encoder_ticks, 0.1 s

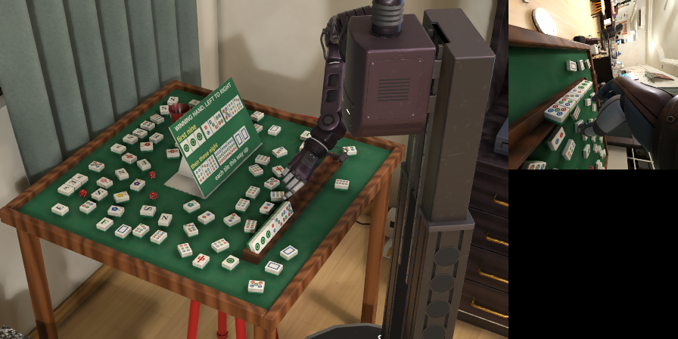R joints -14 67 -66 126 116 32 -130, 224 -157 101, 58 -8 -81, 31 94 13, 32, tips 13 9 105, 13 70 106, 5 37 61, -8 34 53, -18 32 48. Torso joints 772. Base. Camera 476 1558 1367, -8 -82 -57, -100 10 0
1891,2813,1295,3482,3372,2413,573,32,13,9,105,13,70,106,5,37,61,-8,34,53,-18,32,48,772,0,0,2048

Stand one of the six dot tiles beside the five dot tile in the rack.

1916,2868,1343,3454,3237,2228,761,32,13,8,105,13,70,106,5,37,62,-8,34,55,-17,33,49,772,0,0,2048
